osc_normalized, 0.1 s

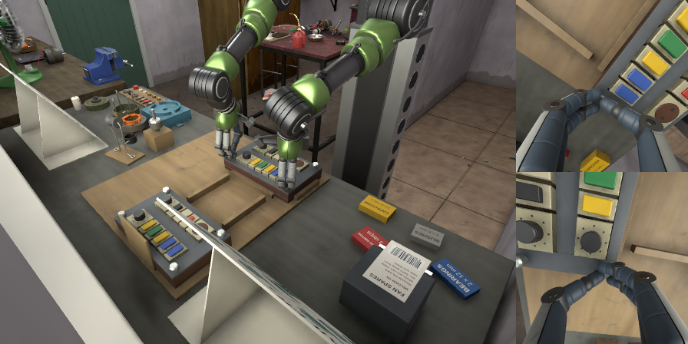R 555 -109 65, 2 0 -100, 96 27 2, 0, tips 0 -5 140, 12 2 143, -12 13 146. L 555 105 65, 2 -1 -100, -85 -52 -1, 0, tips 0 6 140, 12 -10 145, -12 -10 145. Base. Camera 1056 500 558, -57 -57 -59, -69 72 -3

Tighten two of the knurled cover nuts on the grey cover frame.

[-0.002, 0.005, -0.005, 0.003, 0.007, -0.230, 1.00, 0.000, -0.010, 0.010, 0.000, 0.000, 0.000, 0.000, 0.000, 0.000, 0.004, 0.001, -0.005, 0.003, -0.005, -0.230, 1.00, 0.000, 0.000, 0.000, 0.000, 0.000, 0.000, 0.000, 0.000, 0.000, 0.000, 0.000, 0.000]
